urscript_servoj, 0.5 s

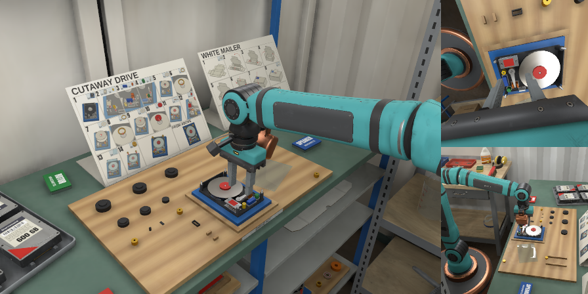R joints 12 -8 109 1 79 87, 565 -98 86, 0 2 -100, 99 -15 -1, 45. Base. Camera 170 556 647, 50 -71 -51, -81 -58 1
servoj([0.2016, -0.1312, 1.9009, 0.0214, 1.3765, 1.5117])
rq_move(150)
set_base([0.000, 0.000, 0.0000])

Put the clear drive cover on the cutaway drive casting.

servoj([0.4209, -0.0519, 1.8284, 0.0076, 1.3647, 1.1169])
rq_move(0)
